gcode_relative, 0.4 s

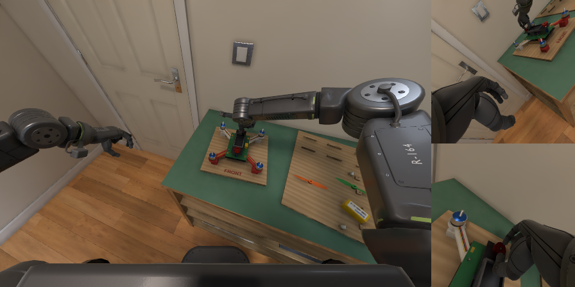R 598 -122 96, -1 1 -100, 88 -48 -2, 10, tips 14 23 90, 15 54 91, 6 38 54, -8 35 49, -18 34 44. L 428 316 173, 0 0 -100, -87 50 0, 32, tips 13 -17 104, 20 -62 105, 5 -62 105, -8 -34 55, -18 -32 50. Base. Head 0 50. Camera 128 1 562, 64 0 -77, 0 -100 0

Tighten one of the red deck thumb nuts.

T1 G91 G1 X0.9 Y0.5 Z0.7 A0.0 B-0.3 C-8.6 S11.0
T1 M100 (thumb) -1.7 -11.1 4.4
T1 M100 (index) -1.9 12.2 5.5
T1 M100 (ring) -0.4 0.3 -0.2
T2 G91 G1 X0.1 Y1.0 Z-0.3 A0.0 B0.0 C0.0 S32.4
